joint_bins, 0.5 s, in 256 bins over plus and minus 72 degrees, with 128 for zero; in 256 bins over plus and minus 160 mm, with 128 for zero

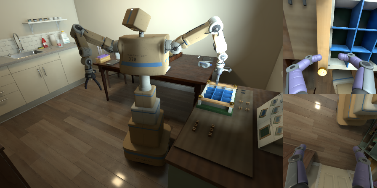R joints -38 136 19 129 -46 9 67, 296 -374 145, 0 1 -100, 0 100 1, 126, tips 0 -74 146, 0 74 147. L joints -5 125 -109 108 22 18 -104, -50 630 113, 0 1 -100, 99 -16 0, 39, tips 0 28 130, 0 -27 130. Torso joints 520. Base. Camera 1262 379 713, -82 -28 -49, -29 96 -6

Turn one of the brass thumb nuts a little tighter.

128 128 128 128 128 128 127 255 128 128 128 128 128 128 128 129 128 129 128 128 128 78 128 128 128 128 128 128 128 129 124 128
